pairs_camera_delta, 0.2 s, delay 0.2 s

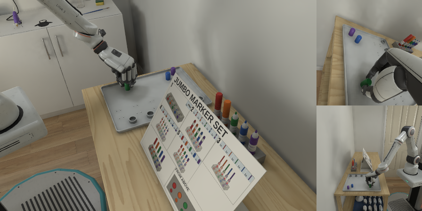R -147 -102 1196, 6 77 63, 97 12 -23, 6, tips 21 48 177, 22 88 178, 9 62 99, -14 57 89, -30 57 79. Base. Camera 715, -6 -77 -64

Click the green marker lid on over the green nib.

position x=-1 y=-2 z=-1 grip=-6 thumb thumb_x=+1 thumb_y=+15 thumb_z=-4 index index_x=+2 index_y=-14 index_z=-4 middle middle_x=+0 middle_y=+0 middle_z=-6 ring ring_x=-1 ring_y=+1 ring_z=-6 little little_x=+0 little_y=+2 little_z=-5
